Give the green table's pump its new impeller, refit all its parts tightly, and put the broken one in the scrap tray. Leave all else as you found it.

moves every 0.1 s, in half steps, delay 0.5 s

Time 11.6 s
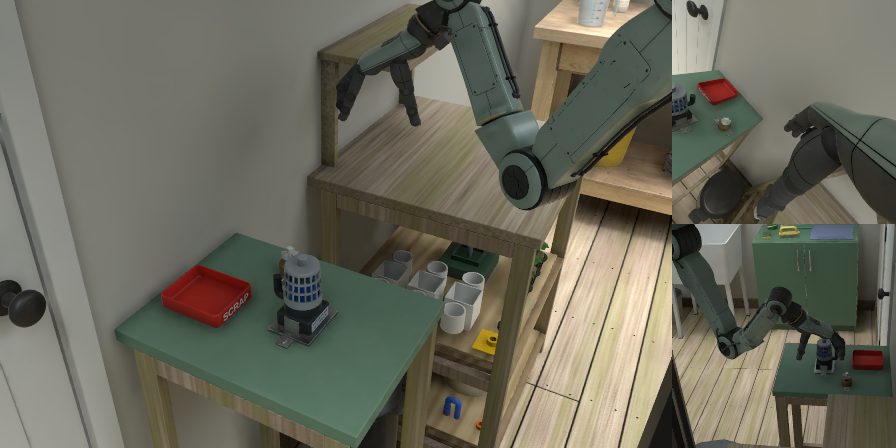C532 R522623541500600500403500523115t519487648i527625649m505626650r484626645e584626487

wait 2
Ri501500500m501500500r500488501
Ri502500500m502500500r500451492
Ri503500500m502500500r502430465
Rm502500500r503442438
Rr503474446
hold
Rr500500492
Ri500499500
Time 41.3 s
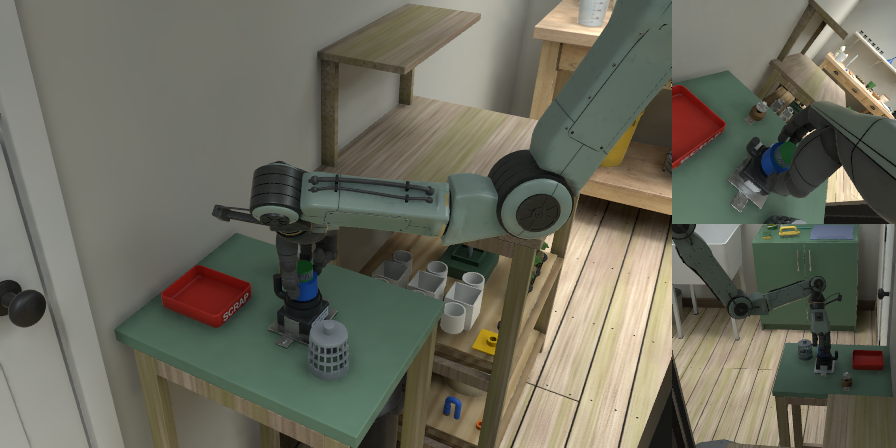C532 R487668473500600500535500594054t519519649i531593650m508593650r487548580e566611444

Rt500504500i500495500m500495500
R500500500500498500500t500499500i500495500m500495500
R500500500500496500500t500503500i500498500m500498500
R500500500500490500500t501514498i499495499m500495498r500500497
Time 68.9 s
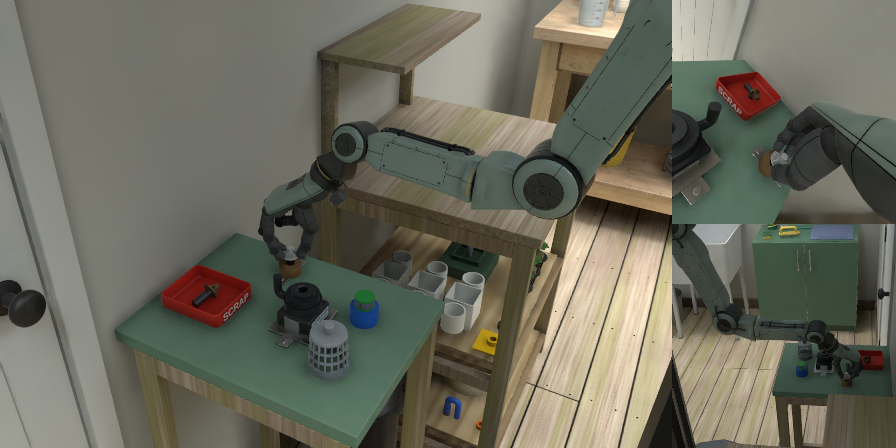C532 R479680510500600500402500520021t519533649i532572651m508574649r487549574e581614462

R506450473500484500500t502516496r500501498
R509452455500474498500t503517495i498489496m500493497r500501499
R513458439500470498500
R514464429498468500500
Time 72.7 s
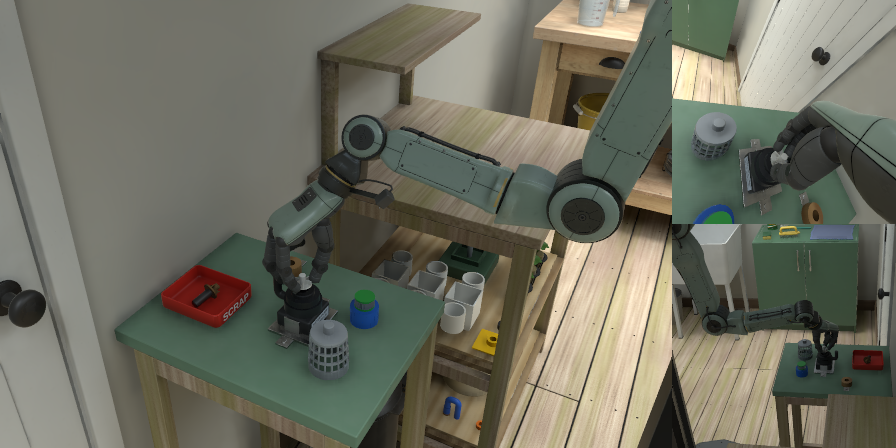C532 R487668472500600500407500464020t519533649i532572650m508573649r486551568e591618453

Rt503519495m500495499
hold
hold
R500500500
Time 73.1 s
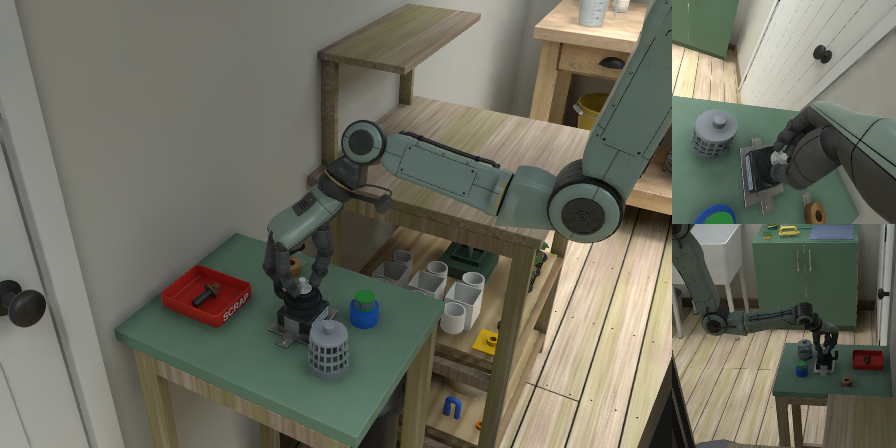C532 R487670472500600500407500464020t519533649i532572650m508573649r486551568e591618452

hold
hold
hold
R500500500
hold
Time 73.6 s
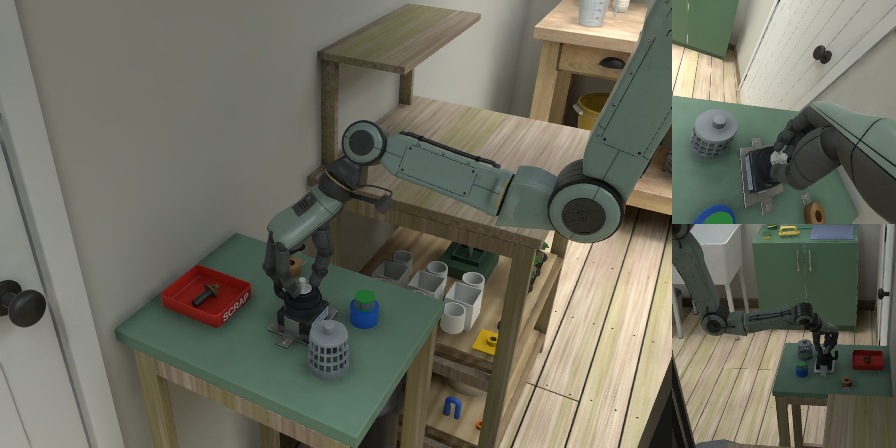C532 R487670472500600500407500464020t519533649i532572650m508573649r486551568e591618452

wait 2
R500502500t502513497i498492498m500496499
R500504500500498500500t501504499i499498499m500499499
Rt500499500i500501500m500501500
R500500498
R500484498500502500500i500501500m500502501
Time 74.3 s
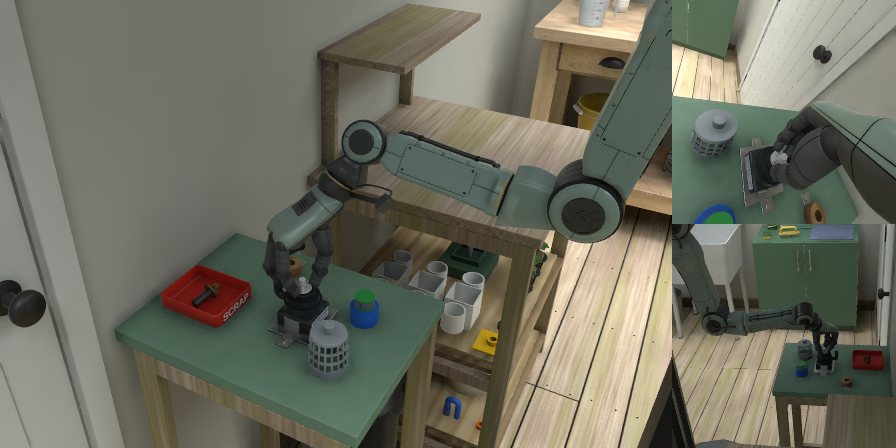C532 R487670472500600500407500464020t519533649i532572650m508573650r486551568e591618452

R502466500500500500500t500500499
R508460501500492500500t500497500i500503500m500504500
R516464502500484500500t500494500i500509499m500508500r500499504
R528478502500474500500t500492500i499513499m500510500r500499506
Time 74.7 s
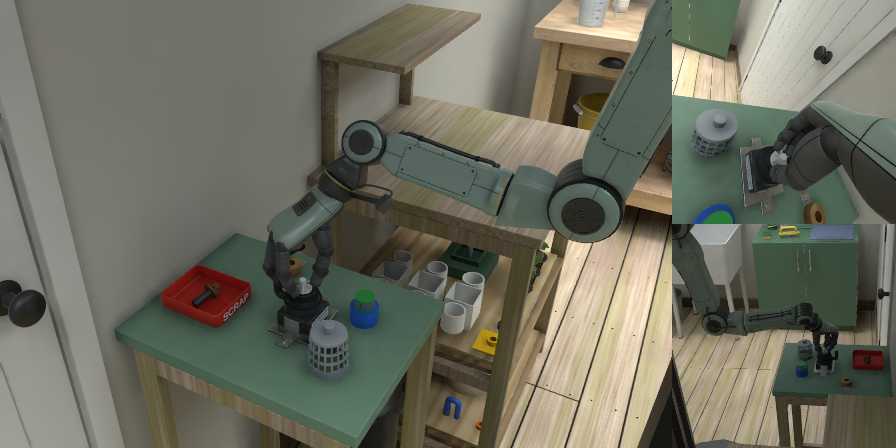C532 R487670472500600500407500463023t519531649i532573651m508574649r486551568e591618453

R540494504498466498500t500491500i499513500m500510500r500499506
R546508505498464498500t500491500i499511500m500510500r500499506
R546514505500464500500t500490500i500510500m500511500r500499506
R544518502500464500500t500490500i500510500m500511500r500499505
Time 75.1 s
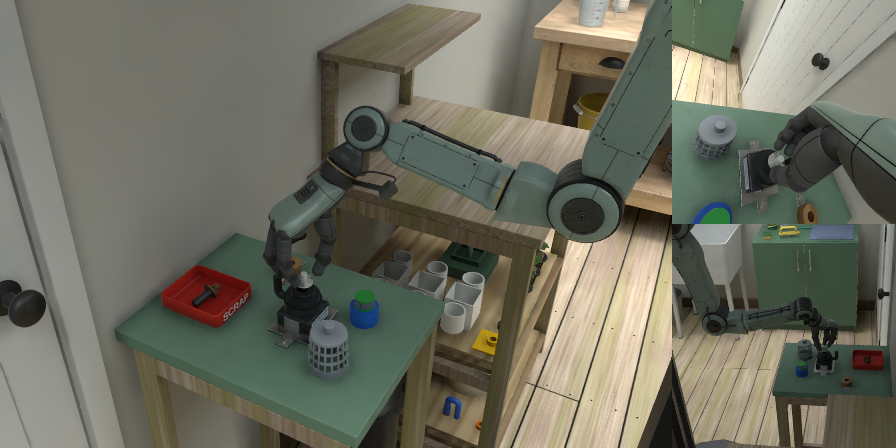C532 R488663472500600501408500460028t519530649i532576651m508577650r486551568e591618453

R542520502498462498500t500489500i500510500m500511500
R542524504498462498500t500493500i500507500
R540524504500464498500t500497500
R538526503500466498500t500501500
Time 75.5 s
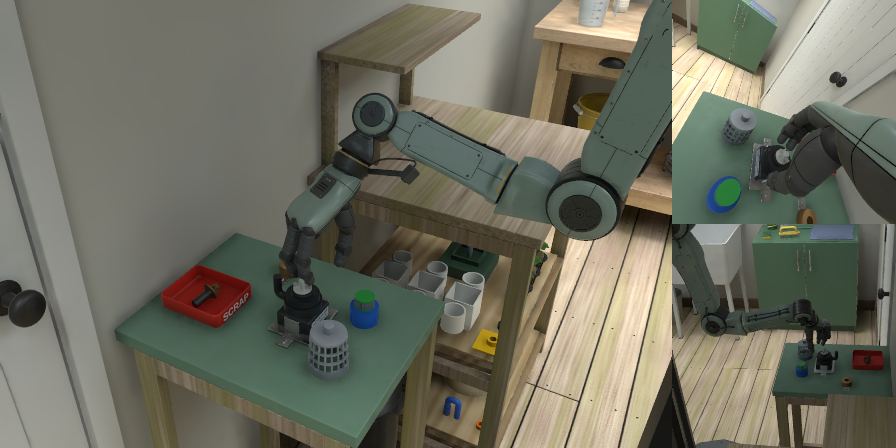C532 R497663473500600500422500438053t519519649i531592650m508591650r487549576e592618454

R534524501500468500500
R526522502500476500500
R518518503500488498500
R508510501500494498500
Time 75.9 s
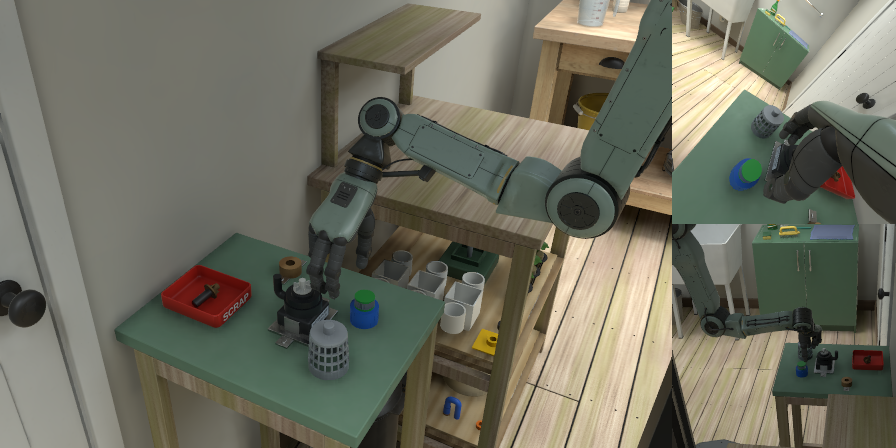C532 R507668474499600500442500418076t519507649i531603650m508603650r487549580e592618455

R502504500
R500502500
hold
hold
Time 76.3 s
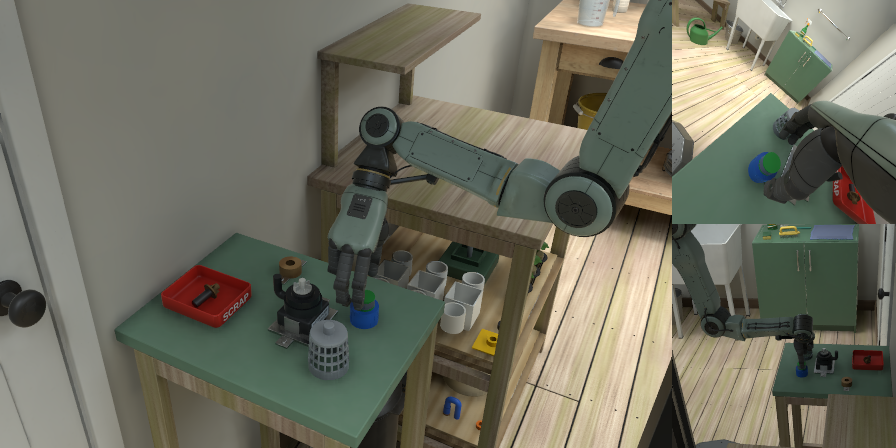C532 R513673474499600500461500408076t519508649i531603650m508604650r487549580e592618456

hold
R500514500t500502500i500497500m500496500
R500528500t500504500i500495500m500495500
R500534500m500495500
R502536500t500504500i500495500m500495500
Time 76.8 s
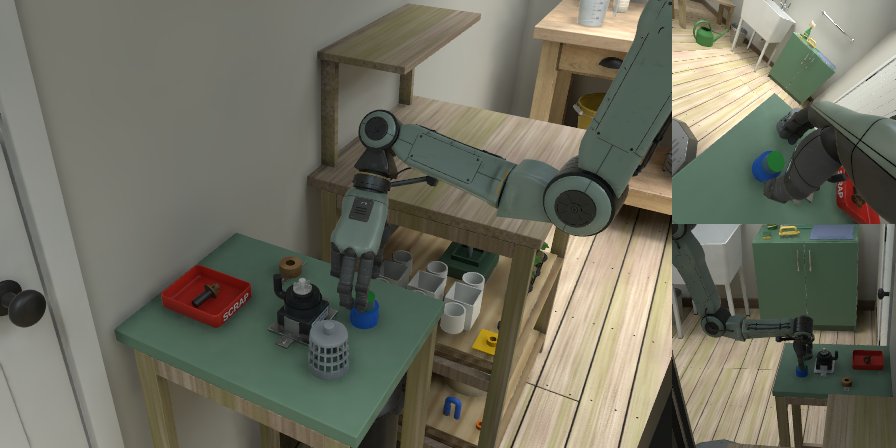C532 R514674474500600500462500407076t519509649i531603650m508604650r487549580e592618456

R500534500t500503500i500495500m500495500
R500528500t500504500i500495500m500495500
R500516500t500504500i500495500m500495500
Rt500504500i500495500m500495500
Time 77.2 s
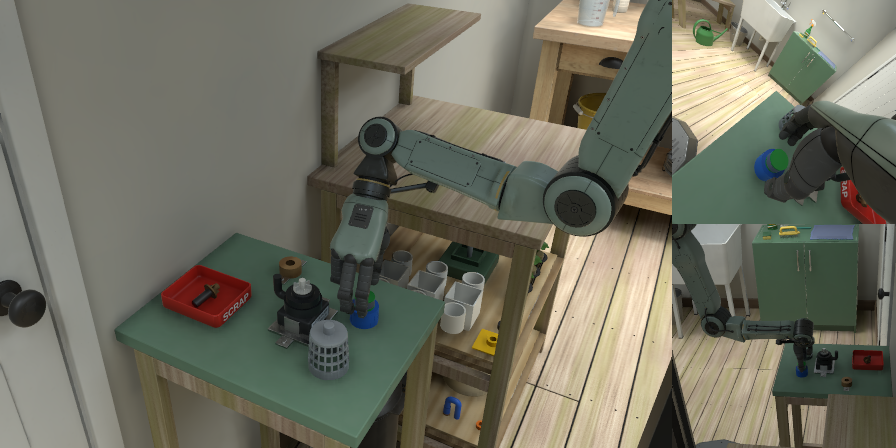C532 R514678474500600500462500407069t519511649i531600650m508600650r487549580e592618456

Rt500504500i500495500m500495500
Rt500504500i500494500m500495500
Rt500505500i500494500m500495500
Rt500505500i500494500m500495500
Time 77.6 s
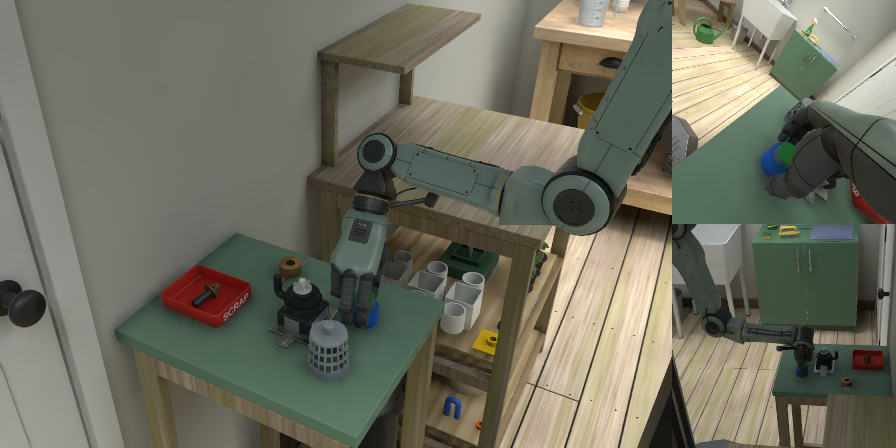C532 R514685474500600500462500407059t519515649i531594650m508594650r487549580e591618457

Rt500500499i500494500m500499500
Rt501510499i499496499m500496499r500500499
Rt502520496i499493498m500492497r500500496
Rt503529494i498489497m499488496
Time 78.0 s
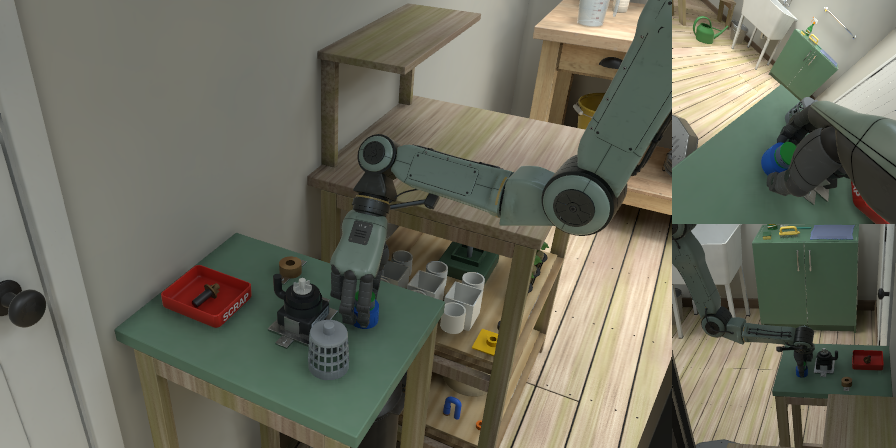C532 R514685474500600500462500407048t519520649i531587650m508587650r487549580e591618457

Rt502526494r500500496
Rt502527494i498486496m499486495r500500497
R500496500t502526494r500500497
R498482500m500487496r500501497
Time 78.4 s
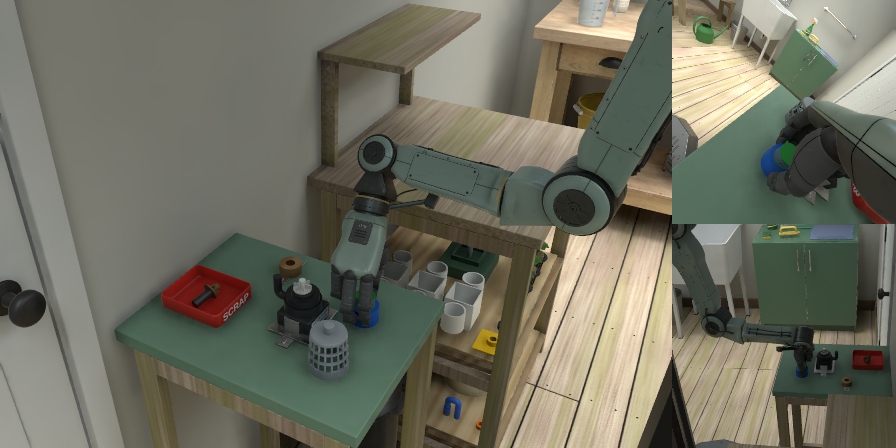C532 R514685474500600500462500407044t519521649i531584650m508585650r487549579e591618456

R494466499500498500500
R480446499500490500500t502527494r500501497
R464430499500484500500
R448426496500482498500r500501497
